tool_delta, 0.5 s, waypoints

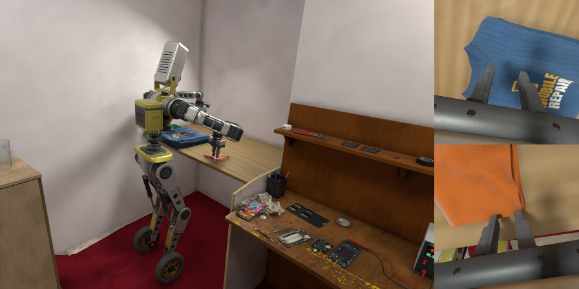R 27 624 1615, -3 100 3, 71 4 -70, 24. L -109 494 2025, 7 100 -2, -70 3 -72, 36. Base. Camera 1492, 2 32 95, 100 -6 0

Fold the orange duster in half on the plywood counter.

R505500522499500500497 L500500500 B500500500
